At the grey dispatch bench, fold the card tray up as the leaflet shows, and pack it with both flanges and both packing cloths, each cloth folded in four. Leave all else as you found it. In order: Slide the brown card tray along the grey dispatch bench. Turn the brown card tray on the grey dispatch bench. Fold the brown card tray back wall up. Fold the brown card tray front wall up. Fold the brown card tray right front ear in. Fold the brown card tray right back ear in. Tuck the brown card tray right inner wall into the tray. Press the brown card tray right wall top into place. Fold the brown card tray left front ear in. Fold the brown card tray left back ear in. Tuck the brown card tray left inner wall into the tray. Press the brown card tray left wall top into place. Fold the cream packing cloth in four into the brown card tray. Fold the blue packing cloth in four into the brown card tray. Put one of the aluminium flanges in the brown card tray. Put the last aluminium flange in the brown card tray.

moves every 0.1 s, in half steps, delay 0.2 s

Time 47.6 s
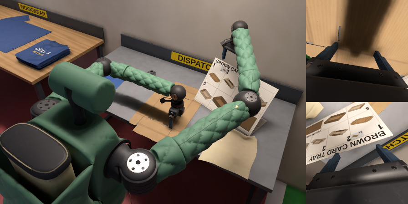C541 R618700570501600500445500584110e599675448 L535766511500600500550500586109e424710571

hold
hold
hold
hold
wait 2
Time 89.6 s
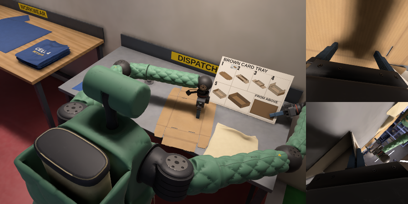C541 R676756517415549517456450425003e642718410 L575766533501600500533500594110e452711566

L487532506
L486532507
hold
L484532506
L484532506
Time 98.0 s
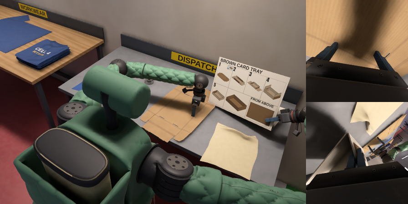C541 R655740489439565545422461451005e647707345 L569766537499600500538500593110e447711568

R452510496502514503500 L511534488
R450510497501512504500
R450512500501512504500
R451512502501512504500
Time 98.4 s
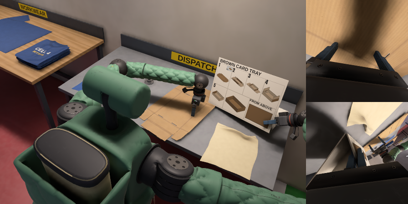C541 R652740485443564550419462456007e646706338 L568766537498600500539501592110e446710568

R453512505
R456510510499508506500
hold
hold
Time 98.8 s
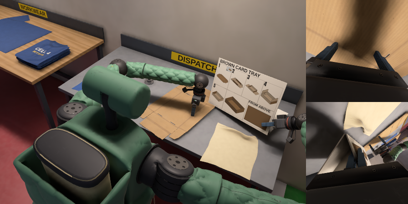C541 R649741482445564554416462460007e644705331 L568766538498600499539502592110e447710568

R466512518
hold
hold
R471508517 L511534488503488493500
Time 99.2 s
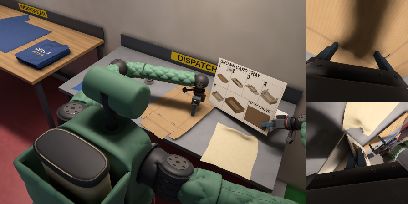C541 R648741481445564554416462461007e644704330 L568766537498600499538502592110e447711568

R474508515498502501500 L509534489
R479506512 L506534491502490496500
R486504507 L503534493502492496500
R491502504499504498500 L499534496502494499500
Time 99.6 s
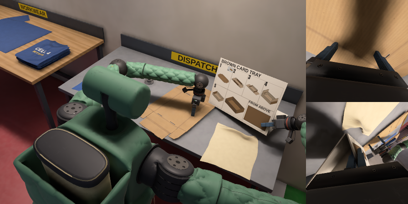C541 R648741481444563554417461460006e644705330 L568766537498600499538502592110e446711568

R496500501 L497534499502496499500
R500498500 L496534501503496501500
R502498499 L494534502
hold
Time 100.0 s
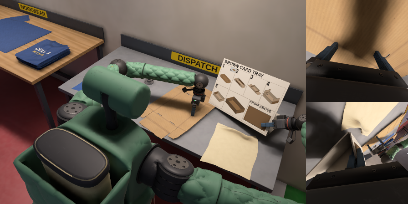C541 R648741481442562553419460457004e644705331 L568766538498600499539502592110e446711568

hold
hold
L494526502
L494516502
L494502502
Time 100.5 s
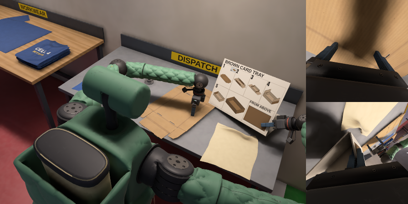C541 R648741481442562553419460457004e644705331 L568766538498600499539502592110e446711568

L491490501
L481482493503498501500
L466476482502504499500
R497496495 L442476467502512499500
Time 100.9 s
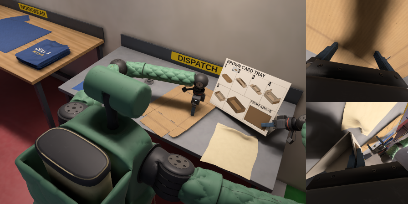C541 R648741482442561554418459459003e644705330 L567765538497600500538501592110e446710568

L421480457501518497500e447494511
Re505498518 L407486451501520497500e436496512
L403490449499520498500e432502509
L409496450500518500500e440506507
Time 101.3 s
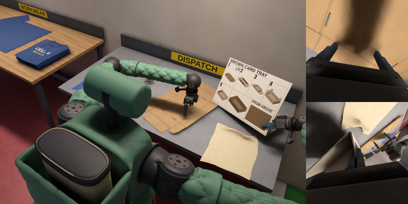C541 R648740481444562556417460461003e643704329 L554761530499600501547500588110e437708570

L414500454500516500500e449506503
L420502455498516501500e449506503
L421506457498516501500
L426508461500514500500
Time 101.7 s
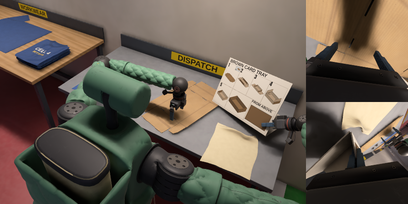C541 R648740481444562556417460461003e643703329 L535760520500600501558499581110e422708572

L430510463500514500500
L444508470498510501500
L460506479498506501500
L479504487500504500500
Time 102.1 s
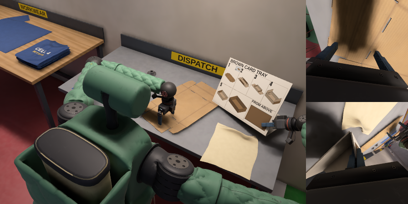C541 R648740481444562556417460461003e643703329 L520762512500600501567499575110e410709572

L492502496
hold
hold
hold
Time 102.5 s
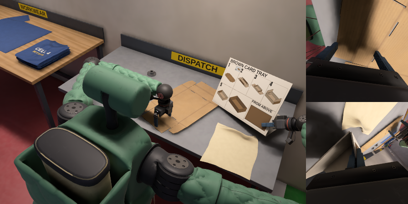C541 R648740481444562556417460461003e643703329 L516763510500600501568499573110e407710572

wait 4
L498498501
R501498502 L499498503 B498500500
R503498505 L502498506 B496500500
R503498508 L504498509 B495500500
R505498511 L505498511500500500500 B493500500
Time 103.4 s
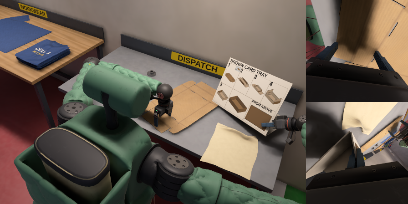C541 R648740481444562555417460461003e643704329 L516763510500600501568499573110e406710571

R508498516 L508498516 B491500500
R509498518 L509498518 B489500500
R511498519 L511498519 B488500500
R512498521 L512498521 B487500500
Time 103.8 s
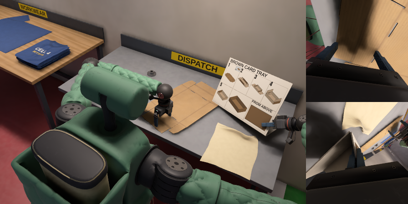C541 R648740482444562555417460461003e643705329 L516763510500600501568500573110e405710569

R514498522 L513498523 B486500500
R516498523 L514498524e514494500 B485500500
R515498526 L517498525 B484500500
R515498526 L517496525 B483500500
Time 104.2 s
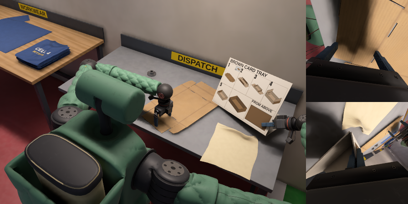C541 R648740482444562555417460461003e641706330 L516763510500600501568500573110e403710564

R515498526 L515498526 B483500500
R517496525 L516496528 B484500500
R515496526e507502543 L515498526 B484500500
R516498528 L516498528 B484500500
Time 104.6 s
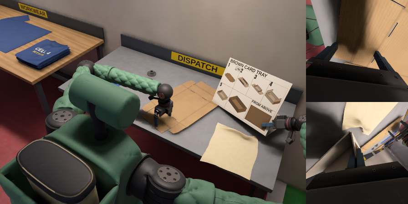C541 R648741481444562555417460461003e638708331 L516763510500600501568500573110e400708559

R514496522 L513496523 B486500500
R514496522 L513496523 B486500500
R513498520 L512500521 B487500500
R509496518 L509498518 B488500500
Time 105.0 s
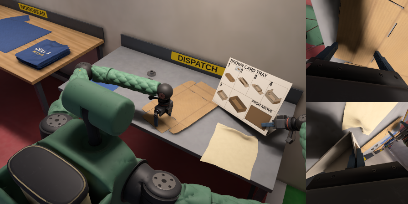C541 R648740482444562555417460461003e636708332 L516763510500600501568500573110e398708553

R508496516 L507498514 B490500500
R507496514 L506498513 B492500500
R505496511 L505498511 B494500500
R503498508 L504498509 B495500500
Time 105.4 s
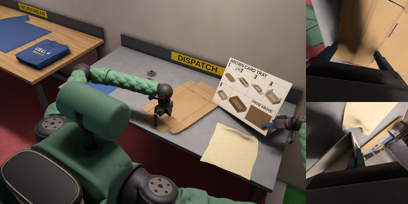C541 R648741481444562555417460461003e633709333 L516763510500600501568500573110e396708549

R501498504 B497500500
hold
hold
R499496498
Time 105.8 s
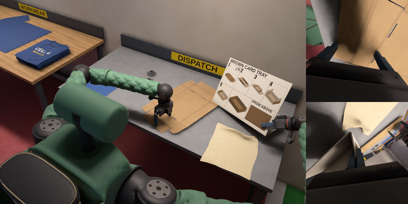C541 R648741482444563555417460461003e632710333 L516763510500600501568500573110e395708547

hold
hold
R496496498500500500500
hold
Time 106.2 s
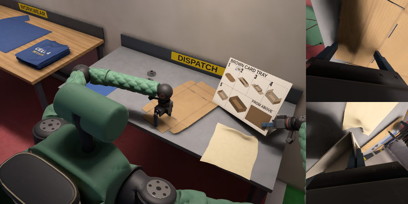C541 R648741482444563555417460461003e632710333 L516763510500600501568499573110e395708547

hold
hold
hold
hold
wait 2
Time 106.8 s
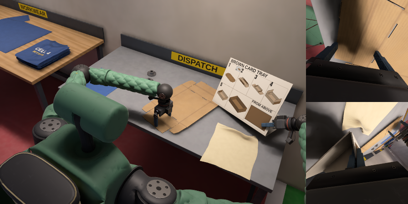C541 R648741481444562555417460461003e632710333 L516763510500600501568499573110e395708547

hold
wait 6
L501500502500502500500
L503504505
L503506505499504498500
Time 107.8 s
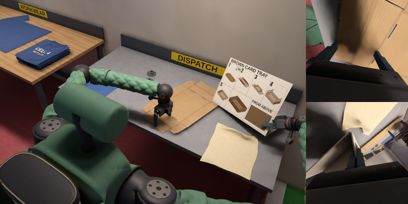C541 R648741481444562555417460461003e632710333 L516763510500600501568499573110e395708547

L503508505499504498500
L502508503
R497494499 L500506500
L499506498
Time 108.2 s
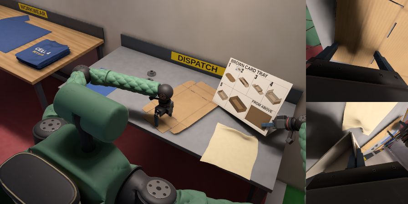C541 R648741481444562555417460461003e632710333 L517765512500600500570500571110e396709547

L497508499
L497512499
L497516499
L497520499
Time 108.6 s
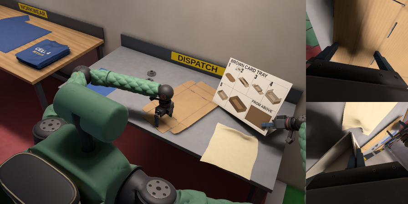C541 R648741481444562554417460461003e632710333 L518766512500600500570500571110e396710547

L497524499
L497526499
L497528499
L497528499500502500500
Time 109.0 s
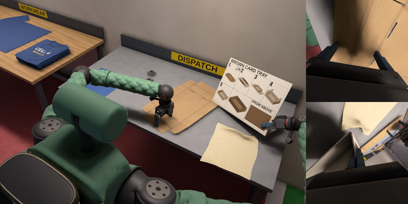C541 R648741481444562555417459461003e632710333 L518766512500600500570500571110e396710547

hold
hold
hold
hold
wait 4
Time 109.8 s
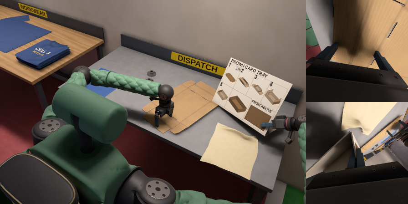C541 R648741482444562555417459462003e632710334 L518766512500600500570500572110e397710547

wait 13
L494532499
L494534499
L494536499
hold
L494538499
hold
hold
hold
hold
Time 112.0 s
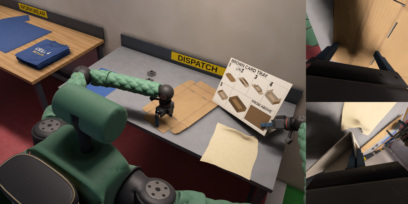C541 R647741482444562555417459462003e632710334 L518766512500600500569500572110e397710547

R501494494502500496500
R496494491502502496500
R493494490502502496500
R490494492501504497500
R488494493
R487494494502504499500
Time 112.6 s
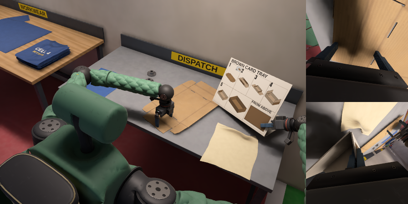C541 R647741481445562556416460462003e632710332 L518766512500600500570500572110e397710547

R487496494502504499500
R484498494500506500500
R482498495500506500500
R482498498501506502500
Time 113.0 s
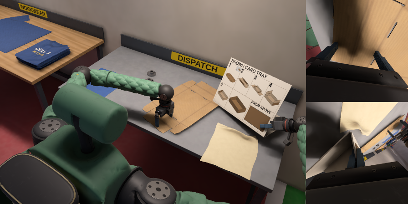C541 R646740479447563557415462464003e632709329 L518766512500600500570500571110e397710547

R480500499501506502500
R477500498501508502500
R476500499501508502500
R474502501502508503500
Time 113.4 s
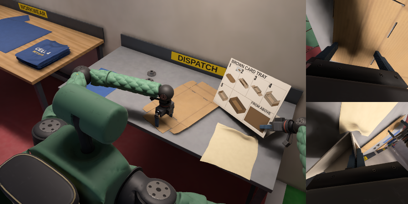C541 R645740477449563558414463466003e632709326 L518766512500600500571500570110e396710547

R472502502502508503500
R471502503501508504500
R469502504501508504500
R467504505501508504500
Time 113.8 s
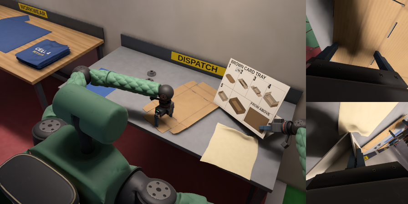C541 R643740476452564560412464468003e631708322 L518766512500600500572500569110e396710547

R466506506502506506500
R466506506502506506500
R464506507502506506500
R461506507502506506500
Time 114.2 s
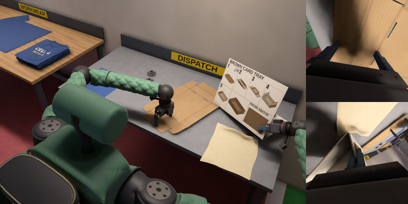C541 R642740474455564562411465471004e631707320 L517766512500600501573500569109e396710547

R460506508500506507500
R460506508500504507500
R499498503500498500500
hold
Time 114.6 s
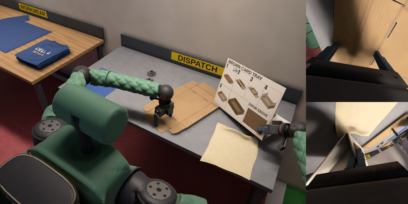C541 R640740473457564564410466474005e630707317 L517766512499600501573500568109e396710547

hold
hold
hold
hold
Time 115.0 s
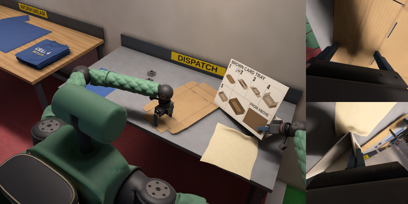C541 R640739474454563563411465470003e630708318 L517766512500600500573500568109e396710547

R492502503499508496500
R488502503499510496500
R486502504
R482502505499512498500 L502538496
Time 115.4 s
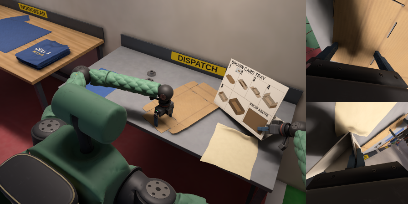C541 R640740473455563563411466470003e630708318 L517766512499600501573500568109e396710547

R480504506
R478504507
R478504507498508501500
hold
